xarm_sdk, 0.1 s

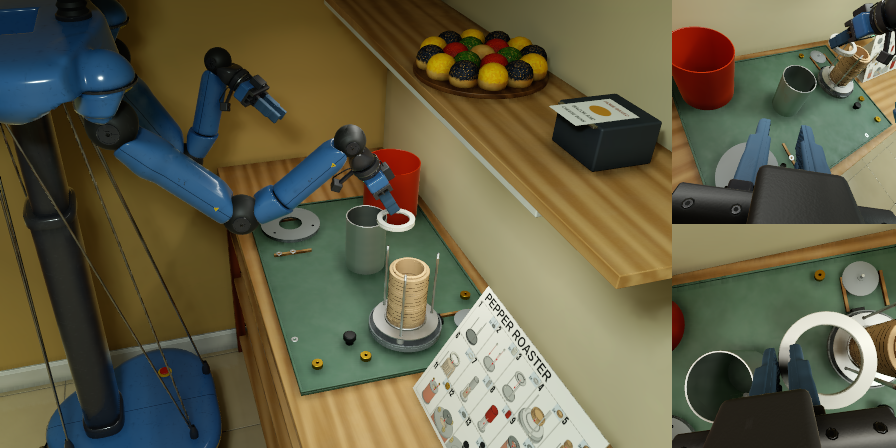R 709 -309 260, 50 -2 -87, -1 -100 2, 13. L 502 53 374, 61 -58 -54, -62 -78 13, 28. Base. Camera 157 -1654 1156, 24 80 -55, 96 -28 1
right.set_servo_cartesian([708.9, -308.8, 259.8, 178.7, -29.9, -0.1])
right.set_gripper_position(119)
left.set_servo_cartesian([502.1, 53.0, 374.1, 166.2, -55.9, -27.0])
left.set_gripper_position(255)
base.move(0.0, 0.0, 0.0)

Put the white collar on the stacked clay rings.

right.set_servo_cartesian([709.9, -363.1, 269.4, 178.7, -29.9, -3.1])
right.set_gripper_position(75)
left.set_servo_cartesian([501.9, 52.8, 374.2, 166.3, -55.9, -27.1])
base.move(0.1, 0.0, 0.0)
